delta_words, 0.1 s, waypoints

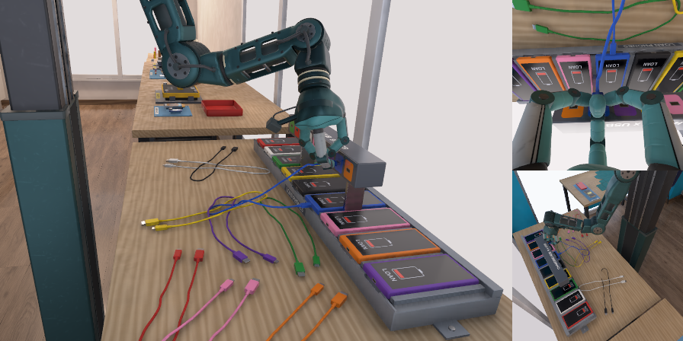R 163 262 735, 34 94 9, 28 -19 94, 19, tips 0 -16 138, 16 9 137, 17 -10 116. Base. Camera 412, 2 36 93, 100 -4 0

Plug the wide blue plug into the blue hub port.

R right 3 up 1 away 1 tipaway 1 close 16t500524478i469484466m499500503 B500500500
